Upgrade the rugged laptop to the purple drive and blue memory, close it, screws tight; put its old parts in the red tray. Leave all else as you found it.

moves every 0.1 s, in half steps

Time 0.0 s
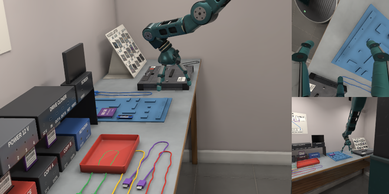C519 R512629659500600500401500515148t500416653i573542653m427542653e547550628

hold
R491498517501524504500t500506500i495497500m505497500
R479494541506560511500t500512500i490494500m510494500
R468488562509582520500t500511500i490494500m510494500
R460484575510586528500t500509500i491495500m509495500
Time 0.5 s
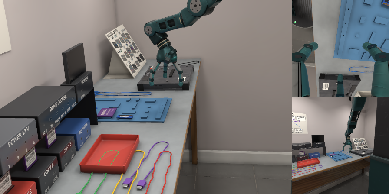C519 R507628669491599507419488557128t500427653i563536653m437536653e545543636

R464484573506586527500t500506500i491495500m509495500
R478488563500588524500t500505500i491495500m509495500
R499494548493590517500t500505500i491495500m509495500
R519500533484588510500t500507500i491495500m509495500
R536506514478586499500t500508500i490495500m509495500
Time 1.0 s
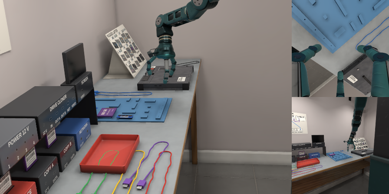C519 R506626683486598513492485599102t500437653i550529653m450529653e551538647

R553512498473586490500t500508500i490494500m510494500
R558512493476586488500t500508500i490494500m510494500
R553508496481588489500t500508500i490494500m510494500
R546504501487590494500t500508500i490494500m510494500
R539500510494590497500t500508500i489494500m511494500
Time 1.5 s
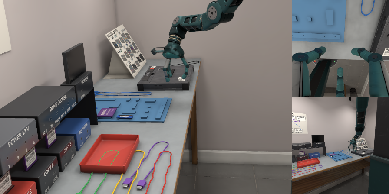C519 R520628682500600500569500573072t500449653i535520653m465520653e565552643

R537498512500592500500t500511500i489494500m511494500
R537496510500592500500t500512500i489493500m511493500
R542496504500592500500t500513500i489493500m511493500
R544494501500592500500t500513499i488493499m512493499
R548494493500594498500t500513499i488493499m512493499
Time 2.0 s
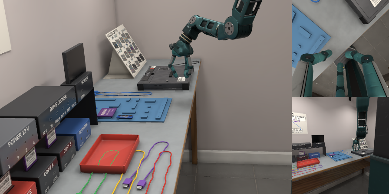C519 R531626684500600499600500493034t500468653i519511653m481511653e580567627

R550494490502594498500t500513500i493496500m507496500
R553496482502592500500t500512500i495497500m505497500
R555494474500592500500t500512500i497498500m503498500
R542494478500568498500t500503498i493496497m507496497
R518498491500530498500t500513493i480489488m520489488
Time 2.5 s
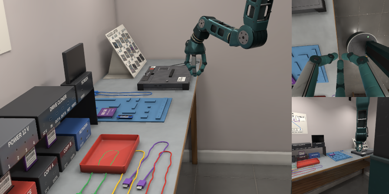C519 R544625679499600500569501427009t500483651i509505651m490506651e589573610

Rt500504500i500500501m501500500
R498502500500500498500t500508498i493496496m507496496
Rt500513493i481489485m519489485
R500500500t500498502i503502502m497502502
R492490515t500498504i500500503m499500503
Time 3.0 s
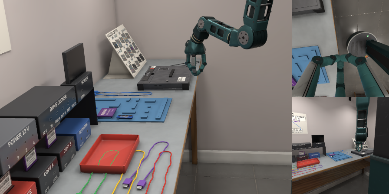C519 R543625680500600500568500427001t500490650i507504651m493504650e589573610

R474474540
R460466561t500502501i497498501m502499501
R455468570t500505500i496498500m504498500
R465480553t500506500
R484490524t500505497i492495495m507496496
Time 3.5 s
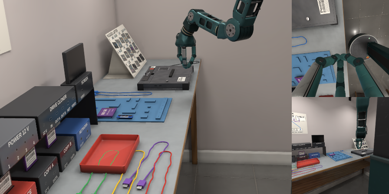C519 R534618694500600500568499427000t500492654i507504654m493504654e580568624

Rt500514492i481489487m519489488
Rt500525483i469482473m531482474
Rt500533476i461477460m539477460
Ri461478459
hold
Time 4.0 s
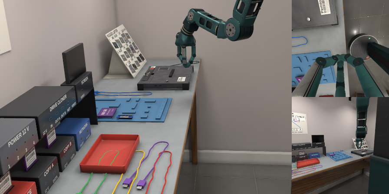C519 R534618694500600500568500427000t500494652i505503653m495503652e580568625

R500502502
hold
R500500500
hold
hold
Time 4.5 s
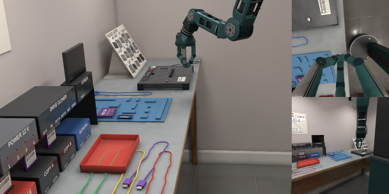C519 R534618694500600500568500427000t500494652i505503653m495503652e580568625

R516500452500464500500
R533500402500428500500
R540500383500416500500
R532498388498416500500
R501500415498412500500
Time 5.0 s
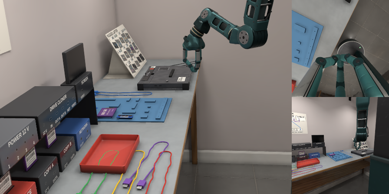C519 R541618669500600501599500484000t500494652i505503653m495503652e590573610

R466502444498408500500
R442502446496406499500
R427500434496410499500
R424500417498422500500
R428498404498436502500
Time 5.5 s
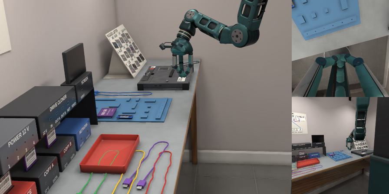C519 R524618651501600501580499560000t500494652i505503653m495503652e583572613

R433498395498448502500
R440498392498458500500
R448500389498466500500
R455500388498472502500
R463500383498476502500
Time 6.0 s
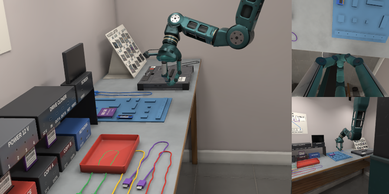C519 R510618621500600500555500584000t500494652i505503653m495503652e577572607

R474500381500480500500
R482500378500482502500
R491500377498482502500
R501500379498484500500
R508498380498486500500
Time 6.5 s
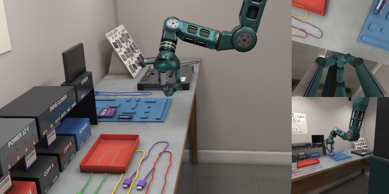C519 R507618587501600501539499592000t500494652i505503653m495503652e578572598

R519498379498488502500
R527500381498488502500
R534500382498488500500
R540498385498488500500
R549500390498488500500
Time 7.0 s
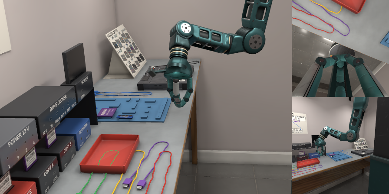C519 R515618555500600501528499596000t500494652i505503653m495503652e582573591

R559500396498488500500
R568500399498488500500
R576500402498488500500
R581500409498488500500
R586498414498486500500
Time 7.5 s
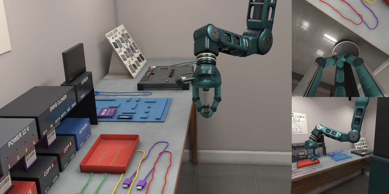C519 R536618528500600501516499599000t500494652i505503653m495503652e587574587

R591498423498486500500
R596500430498486500500
R603500437498484500500
R608500444498484500500
R611500452498482498500
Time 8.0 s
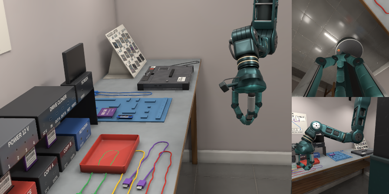C519 R560618511499600500503500600000t500494652i505503653m495503652e593574585

R614500459498480498500
R616500469498480498500
R617500476500480498500
R610498472500482500500
R596498468498488500500
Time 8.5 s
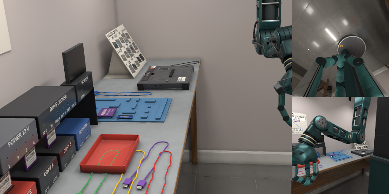C519 R595617501499600500484500599000t500494652i505503653m495503652e597574583

R558500479498494498500
hold
hold
hold
hold
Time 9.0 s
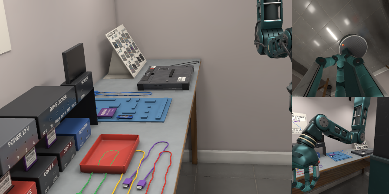C519 R599618499500600500482500598000t500494652i505503653m495503652e598574581

hold
hold
R500498498
hold
hold
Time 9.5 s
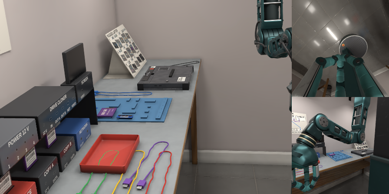C519 R599617499500600500482500598000t500494652i505503653m495503652e598574581

hold
B500500498
B500500492
B500500482
B500500472
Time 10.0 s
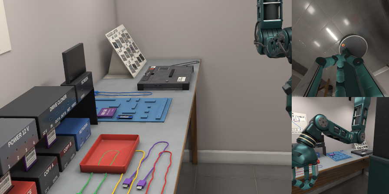C519 R596617500500600500486500599000t500494652i505503653m495503652e597574582

B500500463
R498500502 B500500456
B500500448
B500500441
B500500435
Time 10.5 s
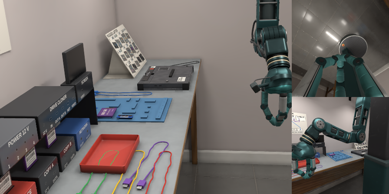C519 R578617506500600500505500600000t500494652i505503653m495503652e596574586

B500500430
B500500426
B500500423
B500500421
B500500420
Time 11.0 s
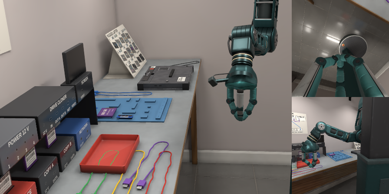C519 R555617521500600500534500594000t500494652i505503653m495503652e595574592

B500500420
B500500421
B500500423
B500500427
B500500431
